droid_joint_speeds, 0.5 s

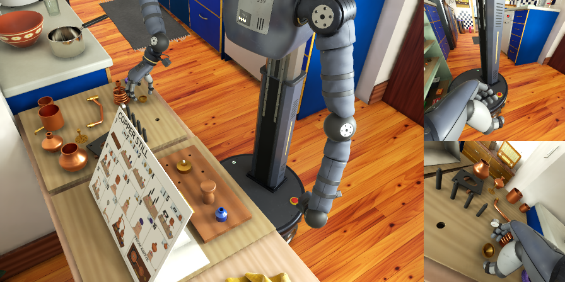R joints 30 86 -91 128 -8 -54 111, 313 -377 852, 0 0 -100, 95 -32 0, 52, tips 15 13 124, 24 80 126, 6 81 125, -10 40 66, -21 39 59. L joints 9 26 -38 27 70 -81 -119, 113 367 584, -58 21 -79, 33 94 1, 37, tips 15 -21 124, 21 -72 126, 4 -73 125, -13 -73 121, -28 -75 109. Torso joints 796. Base. Camera 1017 637 1758, -53 -48 -70, -67 74 0

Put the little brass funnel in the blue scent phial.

[-0.03, -0.07, -0.01, -0.07, -0.05, 0.00, 0.04, 0.49, 0.000, -0.002, 0.000, 0.000, 0.000, -0.001, 0.000, -0.002, 0.000, 0.000, 0.000, 0.000, 0.000, 0.000, 0.000, 0.00, 0.00, 0.00, 0.00, 0.00, 0.00, 0.00, 0.61, 0.000, 0.000, 0.000, 0.000, 0.000, 0.000, 0.000, 0.000, 0.000, 0.000, 0.000, 0.000, 0.000, 0.000, 0.000, 0.000, 0.000, 0.000, 0.000]
